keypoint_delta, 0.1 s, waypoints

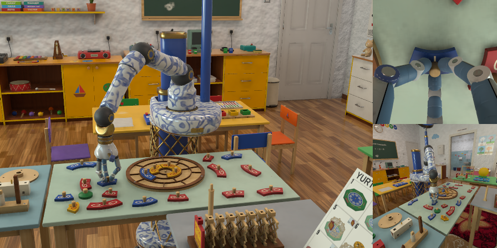R -303 706 1489, 0 100 0, -100 0 8, 11, tips 0 -14 147, 12 7 148, -12 6 148. Base. Camera 1480, 0 31 95, 100 -1 0

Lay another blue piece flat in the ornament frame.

R501500501488501499509501497t500504498i494496496m506497497 B500500500
